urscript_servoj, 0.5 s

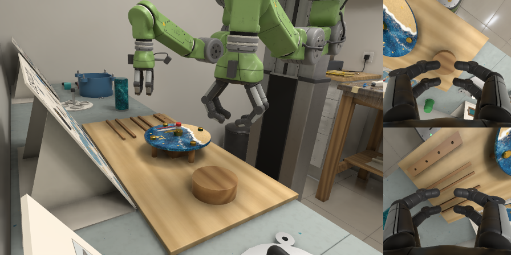R joints -6 -16 72 61 112 157 59, 480 -155 128, 0 0 -100, 51 86 0, 23, tips 19 -19 130, 18 19 131, -18 20 131, -18 -19 131. L joints 13 -21 91 44 63 -151 -13, 477 284 162, 0 -1 -100, -45 89 -1, 23, tips 19 19 131, 18 -20 131, -18 -19 131, -18 19 131. Torso joints 720. Base. Camera 851 661 340, -54 -76 -35, -83 56 6
servoj([-0.1043, -0.2877, 1.2517, 1.0608, 1.9619, 2.7400, 1.0302]) # right
rq_move(209) # right
set_thumb([0.019, -0.019, 0.130]) # right
set_index([0.018, 0.019, 0.131]) # right
set_middle([-0.018, 0.020, 0.131]) # right
set_ring([-0.018, -0.019, 0.131]) # right
servoj([0.2193, -0.3671, 1.5799, 0.7763, 1.0930, -2.6273, -0.2297]) # left
rq_move(209) # left
set_thumb([0.019, 0.019, 0.131]) # left
set_index([0.018, -0.020, 0.131]) # left
set_middle([-0.018, -0.019, 0.131]) # left
set_ring([-0.018, 0.019, 0.131]) # left
set_torso([0.720])
set_base([0.000, 0.000, 0.0000])

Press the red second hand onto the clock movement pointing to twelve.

halt
